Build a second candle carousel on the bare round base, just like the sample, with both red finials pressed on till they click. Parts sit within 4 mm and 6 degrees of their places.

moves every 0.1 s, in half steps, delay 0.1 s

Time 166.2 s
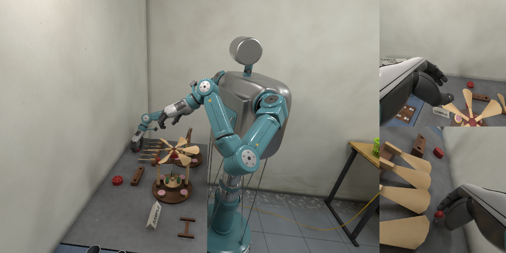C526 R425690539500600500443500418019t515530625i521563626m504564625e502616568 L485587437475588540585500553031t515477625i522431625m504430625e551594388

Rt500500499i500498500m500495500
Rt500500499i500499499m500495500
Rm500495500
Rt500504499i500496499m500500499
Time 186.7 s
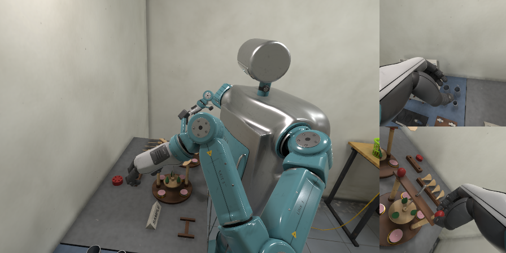C526 R513638546500600500401500486013t515532624i521560626m504559626e594610517 L478587356475588540585500553031t515477625i522431625m504430625e544594306

R499516497
R500516500
R500514500
R500512500
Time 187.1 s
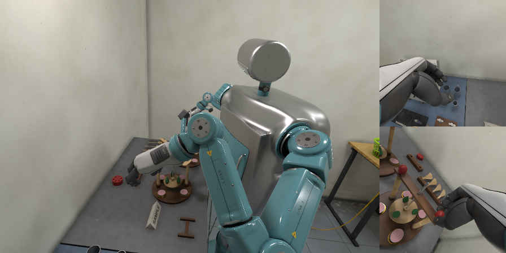C526 R513642546500600500401500487013t515532624i521560626m504559626e594611516 L478587355475588540585500553031t515477625i522431625m504430625e544594306

hold
R500502500
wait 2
Rt501502500i500498500m500499500
Rt500501500i500499500m500499500
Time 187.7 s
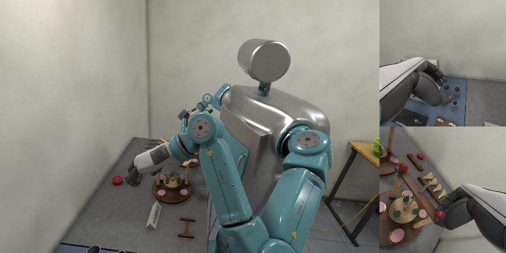C526 R513643546500600500401500487013t515532625i521560626m504559626e594612515 L478587356475588540585500553031t515477625i522431625m504430625e544594306

Rt500499500i500501500m500501500
Rt500498500i500502500m500502500
Rt500498500i500503500m500503500
Rt500497500i500503500m500503500
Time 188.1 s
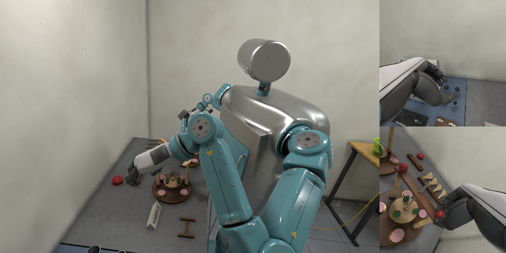C526 R513643546500600500401500487017t515529625i522562626m504561626e594612515 L478587356475588540585500553031t515477625i522431625m504430625e544594306

Rt500494500i500507500m500508500
Rt500496500
hold
hold
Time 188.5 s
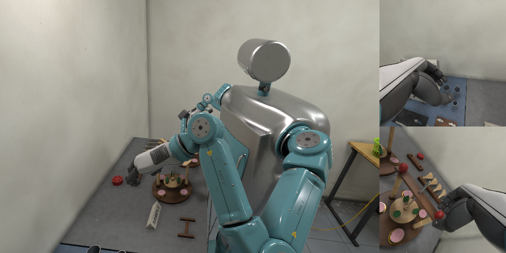C526 R513643546500600500401500487028t514525625i522569626m504568626e594612515 L478587355475588540585500553031t515477625i522431625m504430625e544594306

hold
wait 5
R503480499t501508499i500493499m500494499
R504464500
R503470499498502499500i500493500m500494500
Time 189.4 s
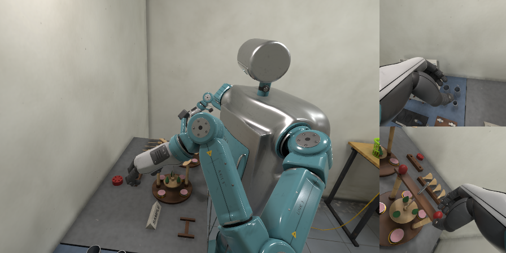C526 R513640546500600501401500487022t515529624i522566626m504566625e595611515 L478587356475588540585500553031t515477625i522431625m504430625e544594306

Rt500503500i500495500m500495500
R500496500t500503500i500495500m500495500
Ri499494500m500495500
R500500500t500503500i499495500m500495500
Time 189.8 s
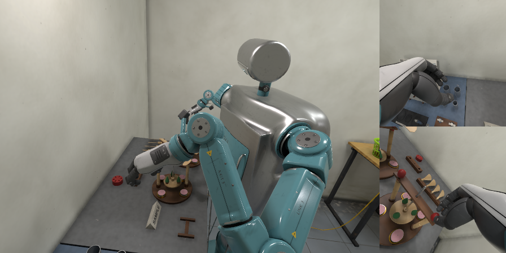C526 R514637546501600500401501488009t515534624i521558626m504558625e595609517 L478587356475588540585500553031t515477625i522431625m504430625e544594306

R500504500t500504500i500494500m500495500
R500506500i500494500m500495500
R500510500t500504500m500495500
R498516499t499504500
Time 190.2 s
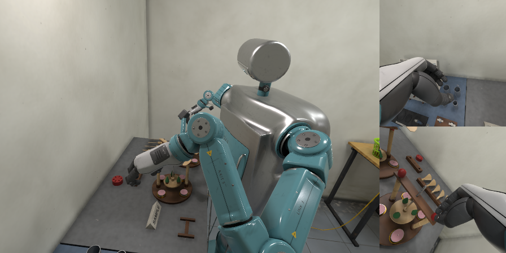C526 R514638546501600500401500487000t516538624i521552626m504553626e595610517 L478587356475588540585500553031t515477625i522431625m504430625e544594306

R500522500t499504500
R502528501t500506498i500494498m500499500
R504532500
R504532500
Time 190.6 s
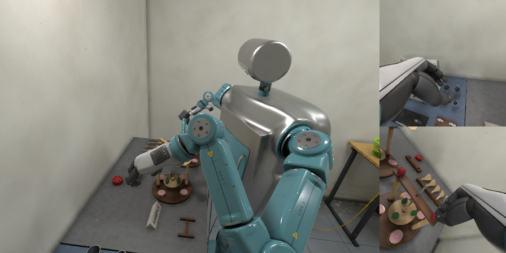C526 R513639546499600501401499487000t515538625i521549625m504549624e595610516 L478587355475588540585500553031t515477625i522431625m504430625e544594306

hold
hold
hold
Re496516486
Re488528481
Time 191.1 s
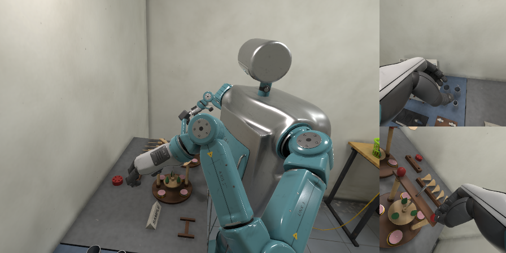C526 R513639545499600501401499487000t515537624i522548625m504549624e595611516 L478587355475588540585500553031t515477625i522431625m504430625e544594306

Re482536476
Re478538474
R505518503t500503499i500499499m500500501
R505500503t500499500i500501500m500501500e492508498
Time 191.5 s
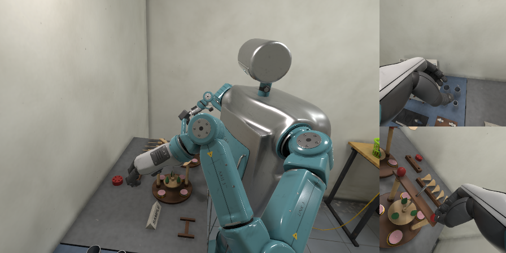C526 R513639545499600501401499487000t515537624i522548625m504549624e591616513 L478587355475588540585500553031t515477625i522431625m504430625e544594306

R502484501498496499500
R499470497498492499500t500498500i500504501m500502499
R486462488498486499500t500495500i500511502m500508501
R467462474497478498500t500491500i500516501m500513501
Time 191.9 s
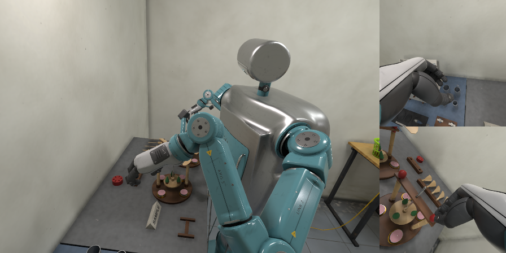C526 R513636546500600500401500485000t515535625i521546624m504550624e590616515 L478587356475588540585500553031t515477625i522431625m504430625e544594306

R444468461498474496500t500486500i500520501m500516501
R427474446500474496500t500484500i500522499m500517501
R418480439501478494500t500483500i500521500m500518501
R417484436501482494500t500482500i500519500m500519501
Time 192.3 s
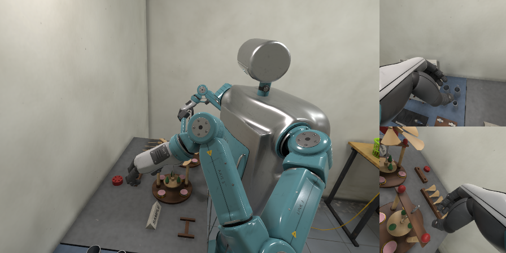C526 R502629537503600499405502468031t515521625i521567626m504568625e581612526 L478587356475588540585500553031t515477625i522431625m504430625e544594306

R417488436502484497500t500486500i500514500m500515500
R415490435502486497500t500493499
R415496435502486497500t500499499
R415500435502486497500
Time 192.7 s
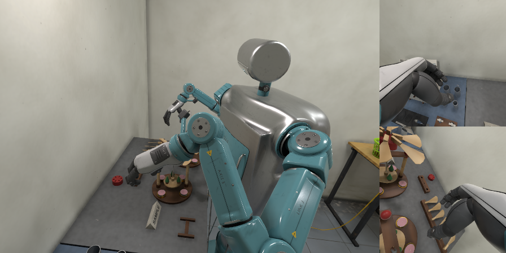C526 R485626524508600501410507456069t515504625i521587626m504588626e564609536 L478587356475588540585500553031t515477625i522431625m504430625e544594306

R417506436503486499500
R418512434502486501500
R419520433500486500500
R422526432500484500500
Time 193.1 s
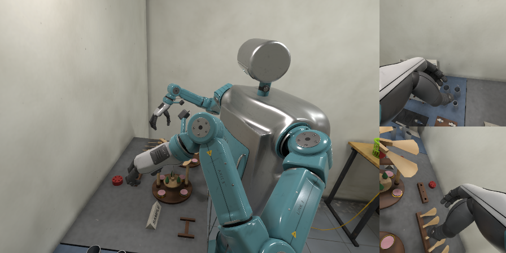C526 R467627509510599505416511447069t515505624i521588626m504589625e545602542 L478587356475588540585500553031t515477625i522431625m504430625e544594306

R425534434499484502500
R430542437498484503500
R434550442497486505500e429500475
R436556443497486505500e439546453
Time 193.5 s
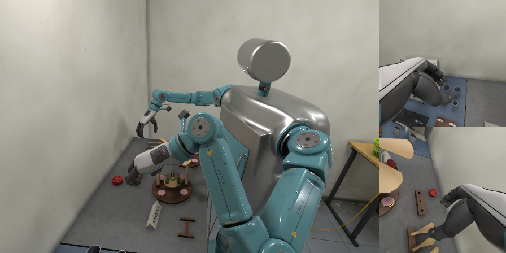C526 R451635495510599507423512438069t515505624i521588626m504589625e526591543 L478587355475588540585500553031t515477625i522431625m504430625e544594306

R436562438496484507500
R439568437496482507500
R443572439497482505500
R444572440495484504500
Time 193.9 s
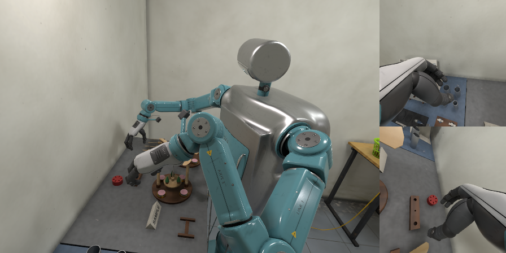C526 R436649482507600506431509428069t515505624i521588626m504589625e511605527 L478587356475588540585500553031t515477625i522431625m504430625e544594306

R446574441494484506500
R447578444496484507500
R449580445496484507500
R450580446494486506500
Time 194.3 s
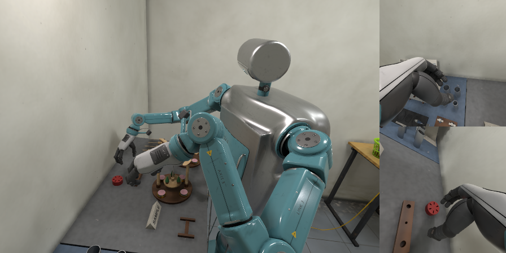C526 R426663472504600504438505421069t515505624i521588626m504589625e504611515 L478587356475588540585500553031t515477625i522431625m504430625e544594306

R458572453494488506500
R465562461495488504500
R478542474498492503500
R492518486
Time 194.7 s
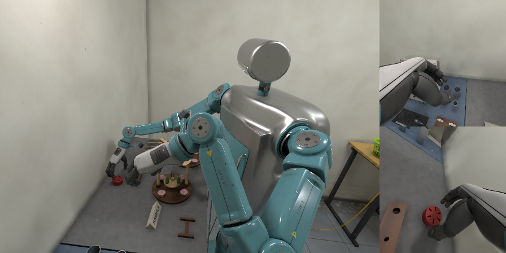C526 R417678463501600500446501416069t515505624i521588626m504589625e494613497 L478587356475588540585500553031t515477625i522431625m504430625e544594306

hold
hold
hold
R499500497
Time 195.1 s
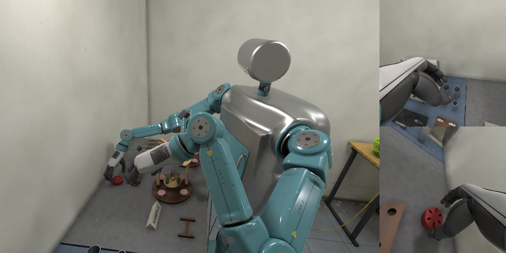C526 R416681461500600500447500415069t515505624i521588626m504589625e493612494 L478587356475588540585500553031t515477625i522431625m504430625e544594306

Re495490513
Re491482520
Re492480518
Re492480514
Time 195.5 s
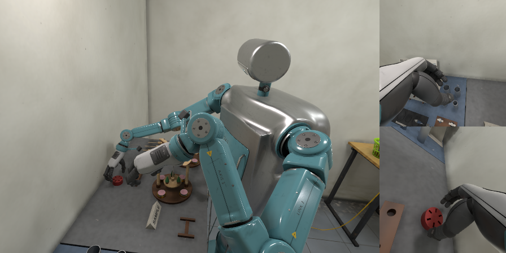C526 R416681461500600501447501415069t515505624i521588626m504589625e492609497 L478587356475588540585500553031t515477625i522431625m504430625e544594306

Re490480513
Re490480513
Re490480510
Re491480508
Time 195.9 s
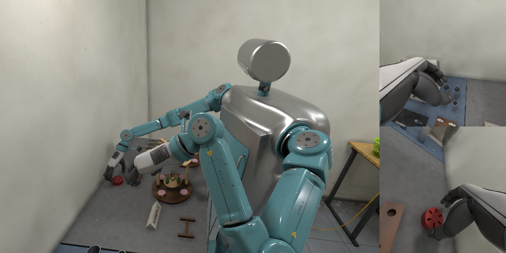C526 R416681461500600501447501415069t515505624i521588626m504589625e489605500 L478587355475588540585500553031t515477625i522431625m504430625e544594306

Re492482507
R500500500
hold
hold
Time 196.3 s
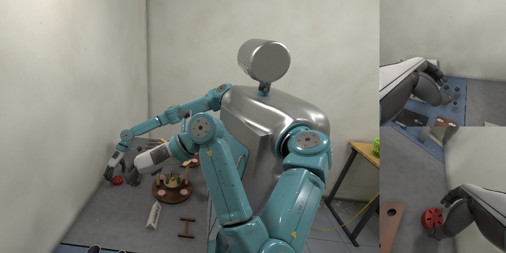C526 R416681461500600501447500415069t515505624i521588626m504589625e488603500 L478587355475588540585500553031t515477625i522431625m504430625e544594306

R500498500496510495500
R496496502490522490500
R495494504486534485500
R497494505485542482500
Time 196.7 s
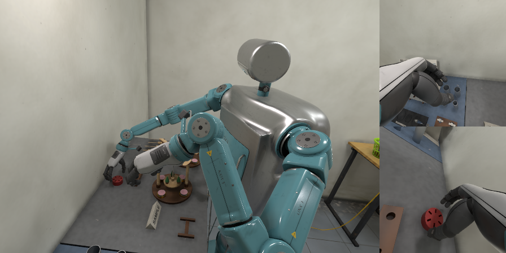C526 R416680461504600497441500420069t515505624i521588626m504589625e488603501 L478587355475588540585500553031t515477625i522431625m504430625e544594306

R496498507482546483500
R499502506479548484500
R500504504477548484500e513500521
R500504504477544487500
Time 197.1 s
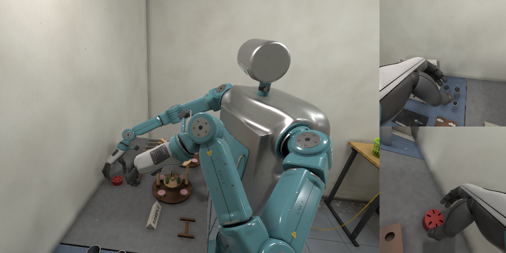C526 R415680462513597481417500444069t515505624i521588626m504589625e490603504 L478587356475588540585500553031t515477625i522431625m504430625e544594306

R500506504480538491500
R502508504483530493500
R502504501490518497500
R500502500496506500500
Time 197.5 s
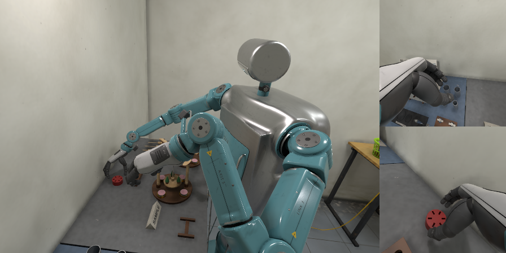C526 R415681462512592463405500469069t515505624i521588626m504589625e493604508 L478587356475588540585500553031t515477625i522431625m504430625e544594306

hold
hold
R500514500
R498530499
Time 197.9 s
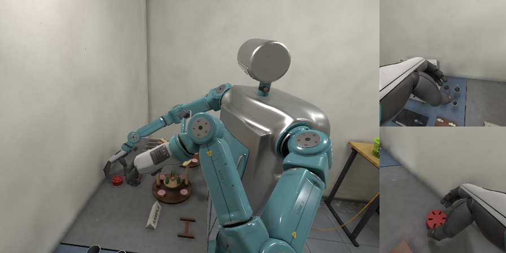C526 R415681462511591461404500472069t515505624i521588626m504589625e493605508 L478587355475588540585500553031t515477625i522431625m504430625e544594306

R498538499
R500534500
R501520498
R500506500
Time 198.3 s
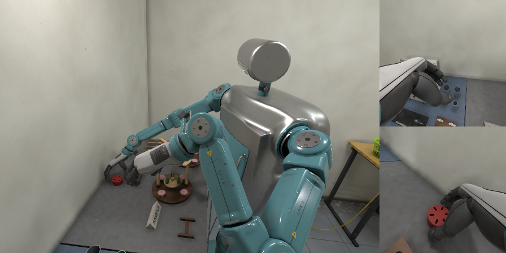C526 R415688462512591461404500472069t515505624i521588626m504589625e493609501 L478587355475588540585500553031t515477625i522431625m504430625e544594306

hold
hold
Rt500505501i500499500m500497500
Rt500507501i500497500m500495500
Rm500495500
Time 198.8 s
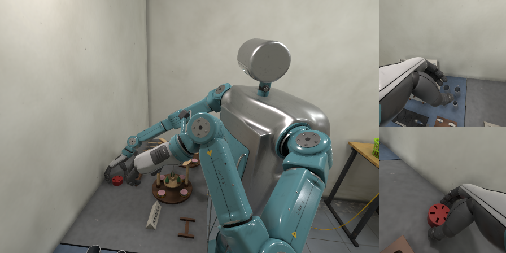C526 R415688462511591461404500472067t515506624i521588626m504588625e493609500 L478587356475588540585500553031t515477625i522431625m504430625e544594306

Ri500497500m500495500
Rt500503500i500497500m500495500
Ri500497500m500495500
Ri500496500m500495500
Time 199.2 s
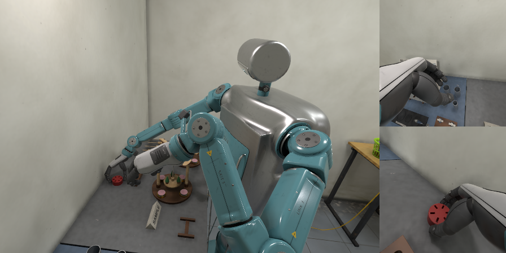C526 R415688462511591461404500472055t515512625i521584626m504581626e493609500 L478587356475588540585500553031t515477625i522431625m504430625e544594306

Rt500498500i500496500m500499500
Ri500496500
Ri500495500
Ri500495500
